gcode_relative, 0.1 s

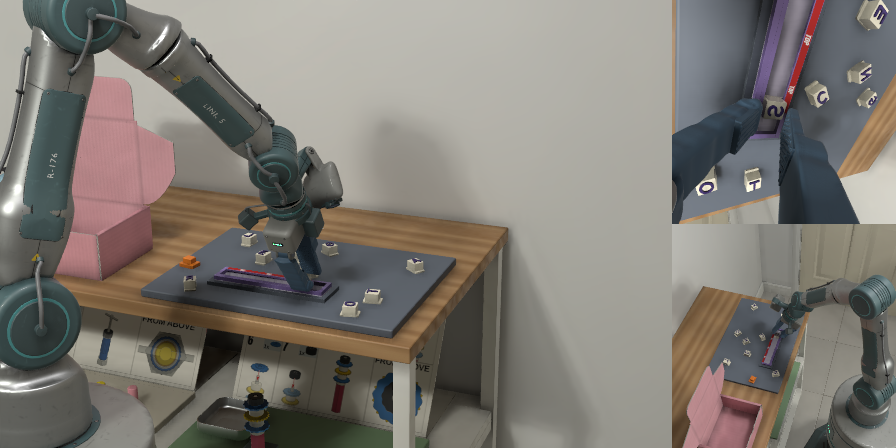R 421 -308 54, 44 -10 -89, 87 -20 46, 24. Base. Camera -1210 -671 739, 92 18 -34, 18 -98 -2

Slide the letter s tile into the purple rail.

G91 G1 X0.1 Y-0.7 Z9.3 A-0.2 B0.5 C0.7 S24.0
